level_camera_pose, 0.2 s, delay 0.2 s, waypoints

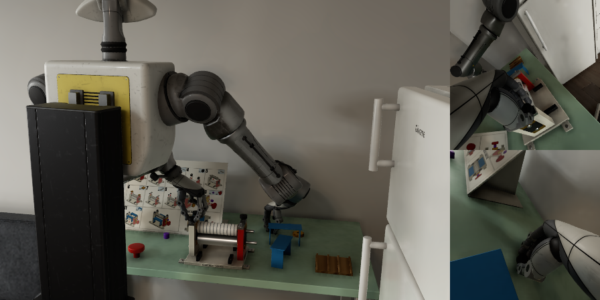R 197 690 1689, -2 100 3, -56 -4 82, 17, tips 16 34 134, 26 67 135, 7 66 135, -11 44 69. L -107 554 1463, 3 100 3, -98 2 18, 17, tips 16 -34 134, 25 -66 135, 7 -68 135, -11 -46 60. Base. Camera 707, 0 21 98, 100 -1 0
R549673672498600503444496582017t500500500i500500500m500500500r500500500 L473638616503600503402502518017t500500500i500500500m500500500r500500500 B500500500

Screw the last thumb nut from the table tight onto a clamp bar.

R544663670498600503444496583002t502518494i498489496m500493496r500501493 L473639616503600503402502518002t496482494i499507498m500509497r500501501
